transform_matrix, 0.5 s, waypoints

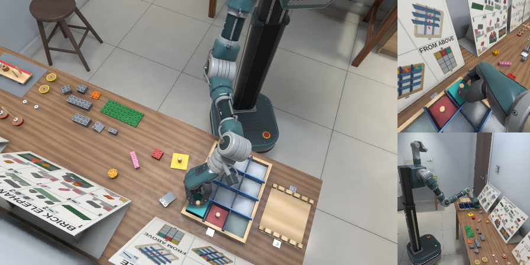R 625 -366 69, 48 1 -88, -5 -100 -4, 2, tips 16 34 124, 16 58 126, 7 45 62, -10 43 56, -22 42 51. Base. Camera 816 -410 901, -46 7 -89, 9 100 3
matrix: 0.875 -0.051 0.481 0.625 -0.063 -0.998 0.010 -0.366 0.479 -0.039 -0.877 0.069; gripper: 0.002; thumb: 0.016 0.034 0.124; index: 0.016 0.058 0.126; middle: 0.007 0.045 0.062; ring: -0.010 0.043 0.056; little: -0.022 0.042 0.051
base: 0.000 0.000 0.000

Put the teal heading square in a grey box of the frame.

matrix: 0.870 -0.030 0.492 0.624 -0.002 -0.998 -0.057 -0.365 0.493 0.048 -0.869 0.053; gripper: 0.000; thumb: 0.017 0.043 0.121; index: 0.018 0.049 0.123; ring: -0.010 0.043 0.055
